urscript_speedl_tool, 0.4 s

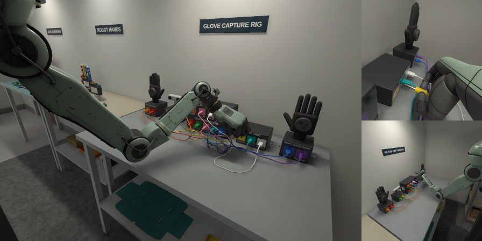R 258 391 733, 30 93 19, 75 -11 -65, 0, tips 21 42 129, 25 66 131, 8 55 75, -14 52 67. Base. Camera 467, 0 40 92, 100 -1 0

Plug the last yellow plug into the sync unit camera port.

speedl(in_tool([-0.025, -0.011, 0.084, 0.00, -0.02, 0.02]), a=5)
rq_move(255)
set_thumb([0.000, -0.014, 0.008])
set_index([-0.002, 0.011, 0.008])
set_middle([0.000, 0.000, -0.003])
set_ring([0.000, 0.000, -0.003])
set_base([0.000, 0.000, 0.000])
